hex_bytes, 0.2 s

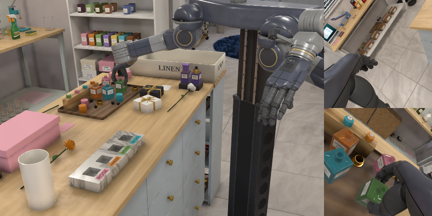R -251 675 1887, -2 100 1, -88 -2 47, 42, tips 15 17 124, 24 74 125, 6 74 125, -10 40 65, -21 39 59. L 277 387 832, 0 100 0, 77 0 64, 96, tips 15 12 123, 21 -106 124, 4 -106 125, -13 -107 122, -28 -104 102. Base. Camera 737, -1 40 91, 100 3 0

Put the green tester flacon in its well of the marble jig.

80480572C800800800BAA8078387EB7FB7CE7F47FB7D47F38008007F08048007E8800800800800800800000800800800800800800800800800800800800800800800800800800
